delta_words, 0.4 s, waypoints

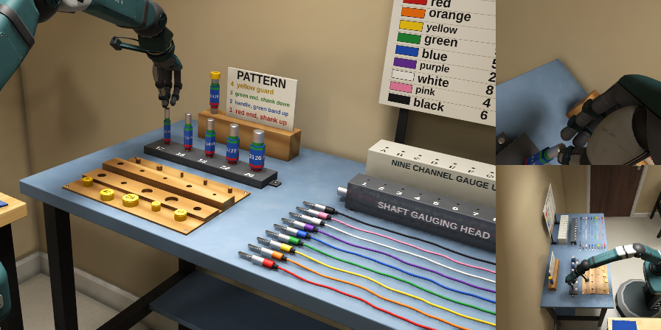R -174 374 1296, 0 100 0, 35 0 94, 7, tips 15 35 124, 24 56 126, 7 58 125. Base. Camera 505, 2 38 92, 100 -5 0

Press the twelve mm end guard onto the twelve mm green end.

R right 8 down 25 near 136 tipaway 2 cw 5 tipright 1 open 14t500494500i500509499m500506500 B500500500
